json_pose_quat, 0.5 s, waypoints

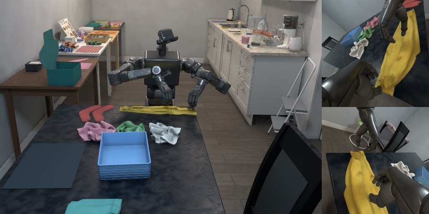R 482 31 834, 0 0 -100, 81 59 0, 29, tips 15 25 124, 21 69 125, 4 69 125, -13 69 122, -27 72 110. L 521 214 829, 0 0 -100, -70 71 0, 27, tips 15 -26 124, 21 -68 125, 4 -68 125, -12 -69 121, -28 -71 109. Base. Camera 2601 -64 1632, -93 2 -37, 2 100 2
{"right": {"position": [0.482, 0.031, 0.834], "rotation": [0.000, -0.453, -0.892, 0.000], "gripper": 0.029, "thumb": [0.015, 0.025, 0.124], "index": [0.021, 0.069, 0.125], "middle": [0.004, 0.069, 0.125], "ring": [-0.013, 0.069, 0.122], "little": [-0.027, 0.072, 0.110]}, "left": {"position": [0.521, 0.214, 0.829], "rotation": [0.001, 0.381, -0.925, -0.001], "gripper": 0.027, "thumb": [0.015, -0.026, 0.124], "index": [0.021, -0.068, 0.125], "middle": [0.004, -0.068, 0.125], "ring": [-0.012, -0.069, 0.121], "little": [-0.028, -0.071, 0.109]}, "base": [0.000, 0.000, 0.000]}

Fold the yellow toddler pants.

{"right": {"position": [0.480, 0.053, 0.815], "rotation": [-0.001, -0.500, -0.866, -0.001], "thumb": [0.015, 0.024, 0.124]}, "left": {"position": [0.520, 0.199, 0.814], "rotation": [0.000, 0.383, -0.924, 0.000], "thumb": [0.016, -0.026, 0.124], "little": [-0.027, -0.071, 0.109]}}
